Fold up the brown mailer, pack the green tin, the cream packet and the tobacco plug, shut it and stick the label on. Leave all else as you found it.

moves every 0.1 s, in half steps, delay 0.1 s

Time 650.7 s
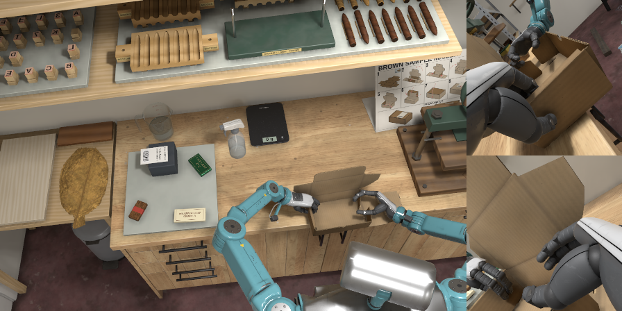C558 R589899442401510488487490599037t515520625i521573625m504572625e679857383 L542908442524597502403524493008t516456621i521432625m504433625e473836389

hold
hold
R500508498e499494504
R500494498m497502500
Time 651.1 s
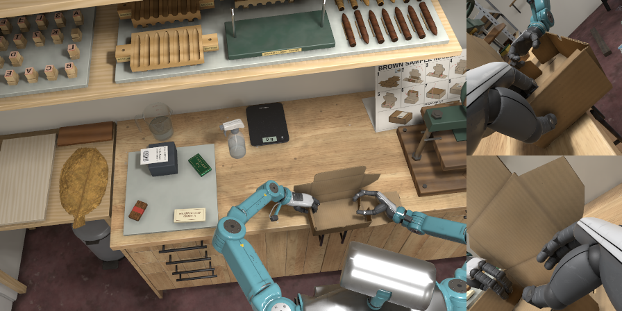C558 R589899442401511488487491599038t514520625i521573625m504573625e680857383 L542908442524597502403524493008t516456621i521433625m504433625e473836389

R502478498m498502500
R500466498t500503500i500498500m500498500
R498470500500498498500t502506500i500496500m502495500 L498500502t502483492
R494484501506494493500t502506500i500496500m502495500 L497500503
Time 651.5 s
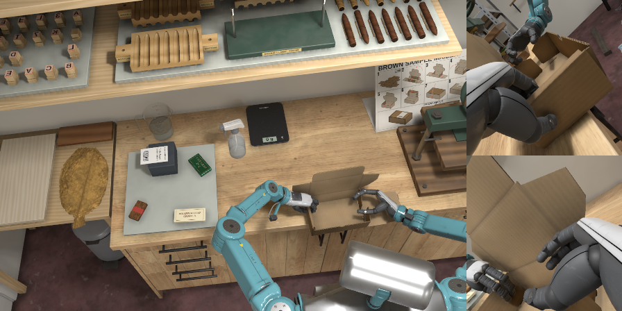C558 R589893441401511488487492599035t513522625i521571625m503572625e682853383 L541908442524597502403524493008t516457621i521434625m504434625e472836389

R488492499513490486500t502506500i500496500m501495500 L496500507
R482490498520486482500t501505500i500496500m501495500 L496500511
R478488495523484478500i500496500m500495500 L496500511
R478486495525484477500t501509498i500494499m500497499 L498500512
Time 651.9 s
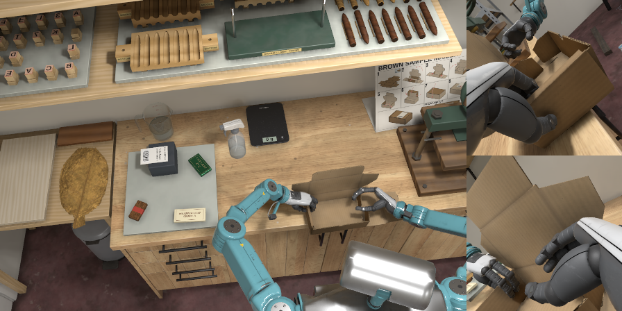C558 R586892441404523483479484596024t515528625i521567625m504566625e681849385 L541908444524597502403524493008t516457621i521434625m504434625e473836390

R477486495525484477500t500501500i500499500m500499500 L497500514500498500500
R477486495524484474500t500505498i500497499m500498499 L496500511
R477488495524484474500t500497501i500501501m500500501 L496502507
R477488495526484475500 L497502505
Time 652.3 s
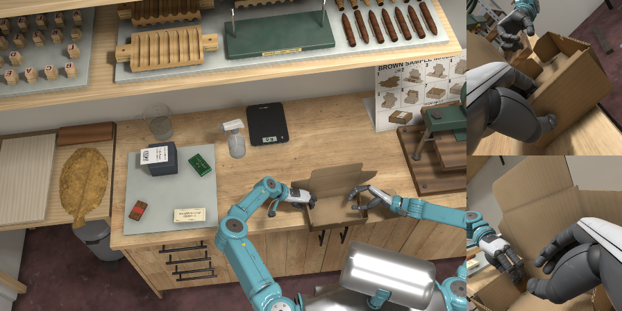C558 R582890440413543478464472589016t515533623i521563625m504564625e680843389 L540908446524597502403524492008t516457621i521434625m504434625e475837390

R475488495525482477500
R475488493525482477500
R475488493524484474500
R475488491524484474500
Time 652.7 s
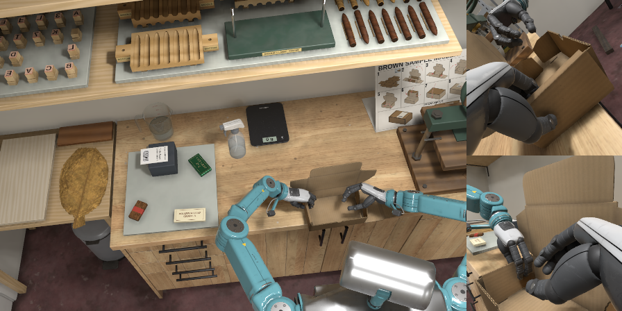C558 R577888438425562478448464577020t515529625i521564626m504564626e676835394 L540908447524597502403524492008t516457621i521434625m504434625e475837390

R475490493526484475500
R475490491525482477500
R475490491523484476500
R475490491524484474500
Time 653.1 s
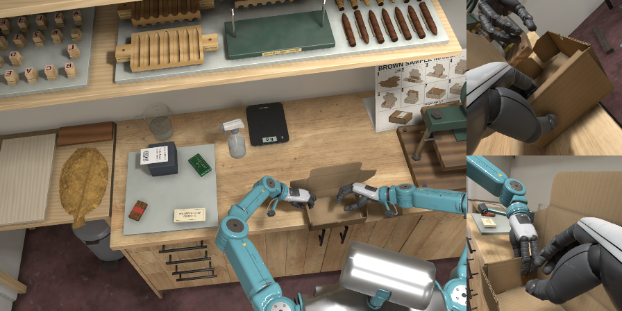C558 R572886437439578482433462563020t515529625i521564626m504564626e671825398 L540908447524597502403524492008t516457621i521434625m504434625e475837390

R473492490526484475500
R475492491526484475500
R476494489524482474500
R476492489523482476500
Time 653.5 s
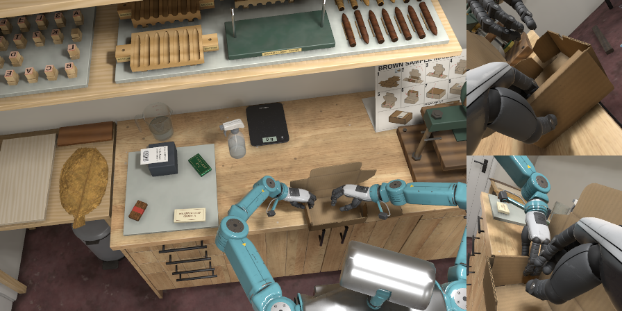C558 R568885435457590492419465548020t515529625i521564626m504564626e662813401 L540908447524597502403524492008t516457621i521434625m504434625e475837390

R474494488525484477500
R476496489526484475500
R475496491526484475500
R475498491524484474500
